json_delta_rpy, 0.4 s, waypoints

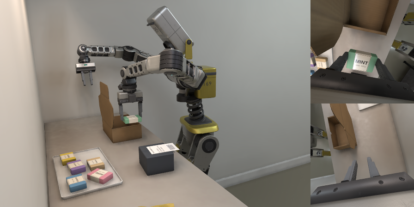R 571 -186 1145, -9 41 -91, 98 20 -1, 30. L 361 201 1028, 0 1 -100, -98 -18 0, 79. Base. Camera 463 1403 1371, -18 -96 -23, -98 19 -4

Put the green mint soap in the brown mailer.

{"right": {"position": {"x": 0.1, "y": -0.3, "z": 0.0}}, "left": {"position": {"x": 25.0, "y": -156.8, "z": -18.2}, "rotation": {"roll": -0.4, "pitch": -0.2, "yaw": 1.4}, "grip": 0.64}, "base": {"forward": 0.1, "left": 0.0, "turn_left": 0.0}}
